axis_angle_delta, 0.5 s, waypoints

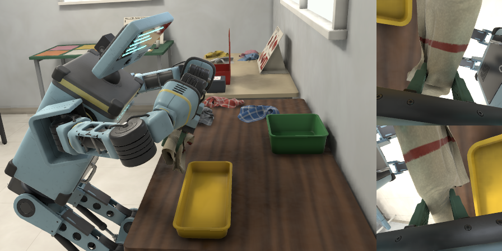R 387 -177 132, -38 1 -92, 92 -6 -38, 35. L 392 -45 131, -37 -1 -93, -93 7 37, 42. Base. Camera 609 -1345 645, -13 93 -35, 99 11 -6

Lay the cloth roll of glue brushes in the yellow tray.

right position: 0.0 -0.1 0.0; rotation: -0.60 -0.65 -0.47 0.5; gripper: 2.7
left position: 0.0 0.0 0.1; rotation: 0.20 -0.35 -0.91 0.3; gripper: 3.4
base: 0.0 -8.2 0.1
